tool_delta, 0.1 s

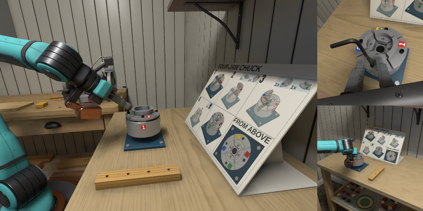R -126 144 527, 60 67 45, 60 0 -80, 24. Camera 1134, -1 28 96, 100 4 0

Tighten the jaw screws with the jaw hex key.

R500500493
